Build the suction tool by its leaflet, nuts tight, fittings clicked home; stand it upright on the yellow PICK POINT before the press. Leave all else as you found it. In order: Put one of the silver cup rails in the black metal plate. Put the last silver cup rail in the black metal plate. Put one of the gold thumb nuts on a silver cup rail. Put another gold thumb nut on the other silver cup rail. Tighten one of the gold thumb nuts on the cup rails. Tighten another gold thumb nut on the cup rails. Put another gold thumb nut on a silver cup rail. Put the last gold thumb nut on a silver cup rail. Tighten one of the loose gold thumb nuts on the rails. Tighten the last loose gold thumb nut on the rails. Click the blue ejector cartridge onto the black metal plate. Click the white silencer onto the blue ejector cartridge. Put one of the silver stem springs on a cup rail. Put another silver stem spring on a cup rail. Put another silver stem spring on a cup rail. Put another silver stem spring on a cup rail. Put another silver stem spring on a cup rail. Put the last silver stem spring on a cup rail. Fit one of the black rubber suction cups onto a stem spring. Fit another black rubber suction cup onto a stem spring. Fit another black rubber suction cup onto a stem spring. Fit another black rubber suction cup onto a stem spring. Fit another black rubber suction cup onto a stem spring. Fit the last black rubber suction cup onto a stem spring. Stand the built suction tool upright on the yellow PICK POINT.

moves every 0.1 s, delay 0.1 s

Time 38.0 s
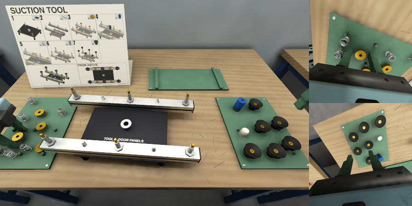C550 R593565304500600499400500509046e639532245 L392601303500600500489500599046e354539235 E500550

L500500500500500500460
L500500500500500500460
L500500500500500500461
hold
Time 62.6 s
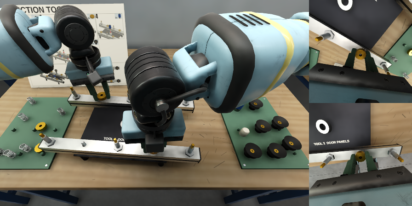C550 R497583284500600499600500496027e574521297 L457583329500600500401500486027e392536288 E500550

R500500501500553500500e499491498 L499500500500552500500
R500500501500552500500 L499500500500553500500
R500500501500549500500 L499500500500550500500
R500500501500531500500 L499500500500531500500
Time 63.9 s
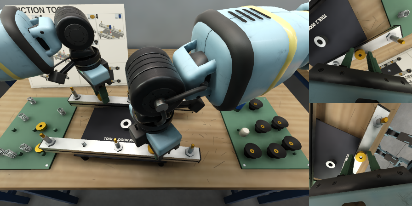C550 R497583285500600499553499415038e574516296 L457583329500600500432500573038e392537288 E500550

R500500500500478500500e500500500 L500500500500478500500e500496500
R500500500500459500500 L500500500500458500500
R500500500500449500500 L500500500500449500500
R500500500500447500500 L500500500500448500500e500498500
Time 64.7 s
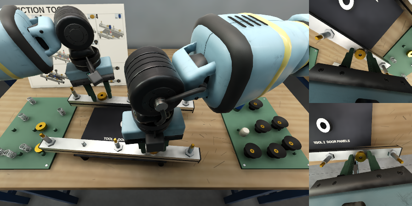C550 R497583285501600499598500519038e574521297 L457583329500600500407500463038e391536288 E500550

R500500500501448500500 L500500500500448500500
R500500500500448500500 L500500500500447500500
R500501500500447500500 L500500500500447500500
R501501500500447500500 L500500500500448500500e502497501
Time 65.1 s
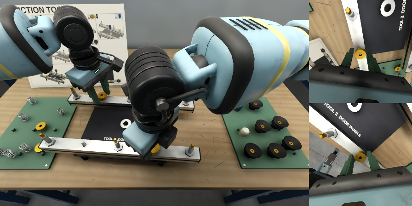C550 R497583285500600499556501583038e574524298 L457583329500600500460500408038e391536288 E500550

R500500500500447500500 L500500500500448500500
R500500500500448500500 L500500500500447500500
R500500499500448500500 L500501500500447500500e500499500
R500500500500447500500 L500500500500447500500
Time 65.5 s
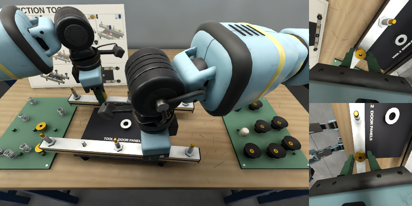C550 R497583285500600499481501598038e574528298 L457583329500600500537500407038e391536288 E500550

R500500500500447500500e499502500 L500499500500448500500
R500500500500448500500 L500500500500448500500
R500500500500448501500 L500500500500447500500
R500501500500448500500 L500501500499447500500e499500500
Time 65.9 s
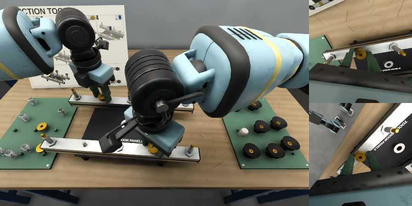C550 R497584285500600499417501556038e574530298 L457584329499600500592501460038e392536288 E500550

R500500500500447500500 L500499500500448500500
R500500500500447500500e499502500 L500500500500448500500
R500499500500447500500 L500499500501447500500
R500500500500448500500 L500501500500447500500
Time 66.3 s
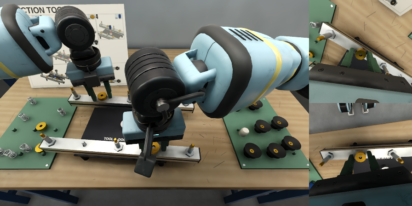C550 R497583285500600499402500480038e574532299 L457583329499600500593501537038e392535288 E500550

R500501500500448500500 L500501500500448500500e498498499
R500500500500448500500 L500500500500448500500
R500500500500447500500 L500499500500448500500
R500500500500451500500 L500499500500451500500e500498500
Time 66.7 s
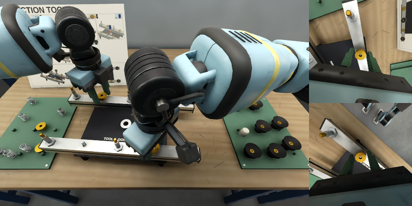C550 R497583285500600499453499412038e574534299 L457583329499600500531501595038e392534288 E500550

R500500500500469500500 L500500500500469500500
hold
L500500500501498500500
hold
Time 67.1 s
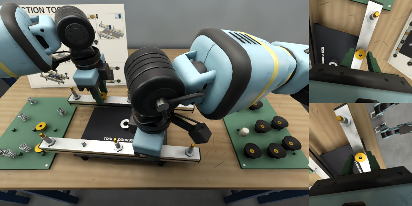C550 R497583285500600499478499402038e574535299 L457583329500600500504500600038e392534288 E500550

hold
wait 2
R500501500
hold
hold
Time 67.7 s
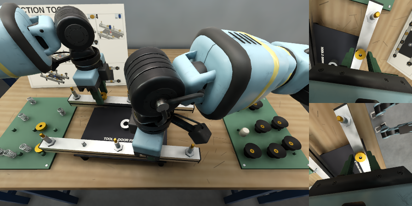C550 R497583285501600499478499402038e574535299 L457583329499600500503500600038e391534288 E500550

hold
R500500500500500500462 L500500500500500500462
hold
hold
hold
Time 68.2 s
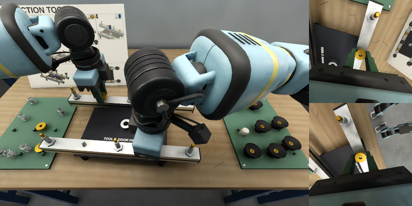C550 R497583285501600499478499402028e574535299 L457583329499600500503500600027e391534288 E500550

hold
hold
R500500500500511500500 L500500500500512500500
R500500500500532500500e502496500 L500500500500533500500
R500500500500547500500 L500500500499547500500
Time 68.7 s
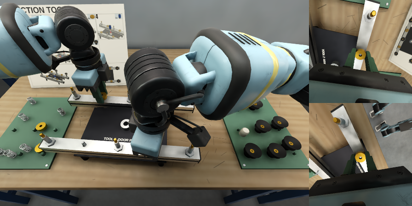C550 R497583285501600499466499406027e574535299 L457583329499600500517500599027e391534288 E500550

R500500500500552500500 L500500500499552500500e500500500
R500500500500553500500 L500500500500553500500
R500500500500552500500e500493499 L500500500500552500500
R500500500500552500500 L500500499499552500500
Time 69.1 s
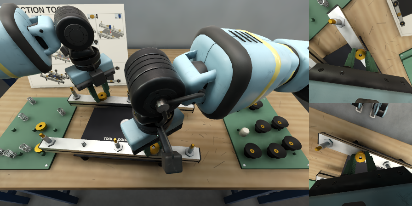C550 R497583285500600499410500456027e574533299 L457583329500600500581500559027e391534288 E500550

R500500500500553500500 L500500499500553500500
R500500500500553500500 L500500499500553500500
R500500500500553500500 L500500499499553501500e501499501
R500500500500552500500e501494500 L499500499500552501500
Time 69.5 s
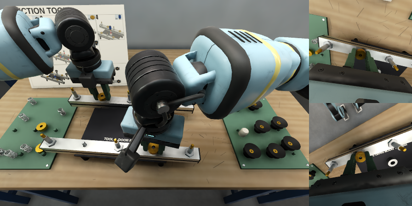C550 R497584285500600499406500533027e574532298 L457584329500600500599500485027e391536288 E500550

R500500500500553500500 L499500499500553500500
R500500500500553500500 L499500499500553501500e499500499
R500500500500552500500 L499500499500552501500
R500500500500552500500 L499500500500553501500
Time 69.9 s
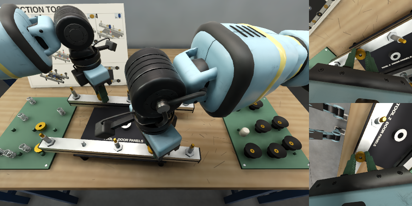C550 R497583285500600500456500590027e574529298 L457583329500600500559500419027e391536288 E500550

R500500500499553500500 L499500500500553501500
R500500500499553500500e500492499 L499500500500552501500e500499500
R500500500500552500500 L499500500500552501500
R500500500500552500500 L499500500500552501500
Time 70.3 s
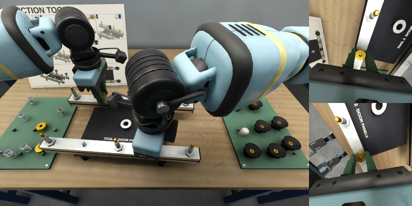C550 R497583285500600500533500595027e574527298 L457583329500600500485500401027e392536288 E500550

R500500500499553500500 L499500500500553501500e500499500
R500500500499552500500 L499500500500553500500
R500500500500552500500e500492499 L499500501500552500500
R500500500500553500500 L499500501500552500500
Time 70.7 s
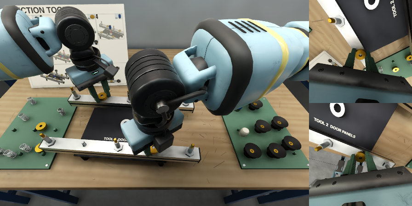C550 R497583285500600500590500544027e574524298 L457583329500600499419500441027e392536288 E500550

R500500500499553500500 L499500501501553500500e500499500
R500500500499553500500 L499500501501553500500
R500500500500552500500 L499500501500552500500
R500500500500552500500e500489498 L499500501500552500500e500500500
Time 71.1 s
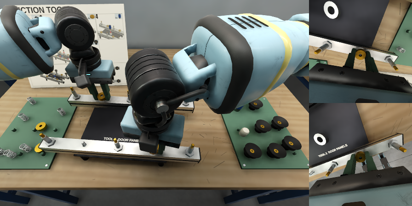C550 R497583285500600499595500467027e574521297 L457583329500600499401500515027e391536288 E500550

R500500500500553500500 L500500501500553500500
R500500500500541500500 L500500501500541500500
R500500500500520500500 L500500501500520500500
hold
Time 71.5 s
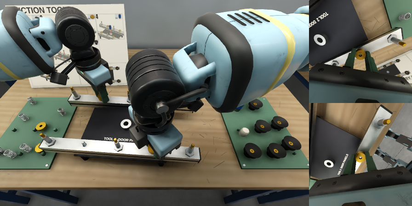C550 R497584285500600500555500417027e574517296 L457583329500600500431500572027e392537288 E500550

hold
R500500500500500500511 L500500501500500500511
hold
hold
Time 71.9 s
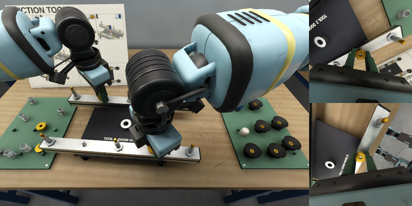C550 R497584285500600500554499416034e574517296 L457583329500600500432500574034e392537288 E500550

hold
R500499500500496500500 L500500499500496500500
R500499500500478500500 L500500499500478500500e500497500
R500500501500459500500 L500500500500458500500
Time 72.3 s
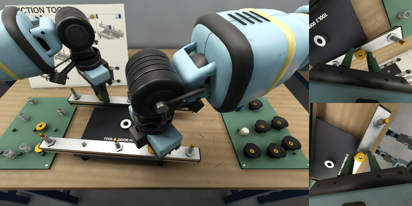C550 R497583285500600500565499424038e574518296 L457583329500600499423500564038e392537288 E500550

R500501501500449500500 L500500501501449500500
R500501500500448500500 L500501500500448500500e500499500
R500500500500448500500 L500500500500448500500
R500500500500447500500e501505502 L500499500500447500500
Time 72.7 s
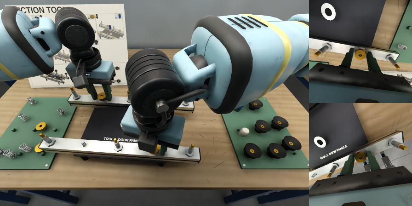C550 R497583285500600499600500490038e574522297 L457583329500600500400500492038e392536288 E500550

R500500500500447500500 L500500500500447500500
R500500500500447500500 L500500500500447500500e500498500
R500500500500448501500 L500500500500448500500
R500500500500448501500 L500500500500448500500
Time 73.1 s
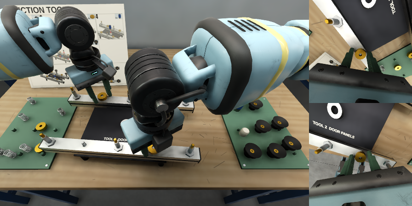C550 R497583285500600499577500564038e574525298 L457583329500600500435500424038e392536288 E500550

R500500500501447500500 L500501500500447500500e500499500
R500500500501447500500 L500500500500447500500
R500500499500448500500e499503500 L500499500500448500500
R500501500500448500500 L500500500500448500500
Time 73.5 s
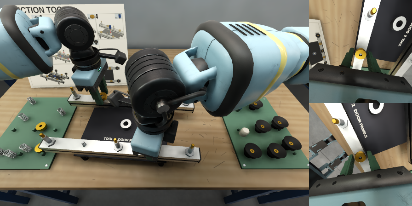C550 R497583285500600500519500598038e574527298 L457583329500600500499500400038e392536288 E500550

R500500500500448500500 L500501500500447500500
R500501500500447500500 L500502499500447500500
R500500500500447500500 L500499500500448500500e499497500
R500500500500448500500 L500499500500448500500
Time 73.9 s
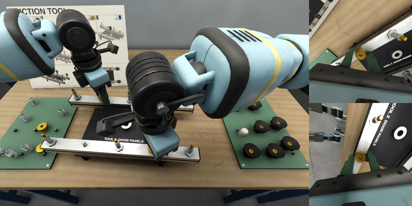C550 R497584285500600500444500583038e574530298 L457584329500600500570500428038e392537288 E500550

R500500500500448500500e499501500 L500499500500447500500
R500499500500447500500 L500499500500447500500
R500500500500447500500 L500501500500447500500
R500501500500448500500 L500501500500448500500
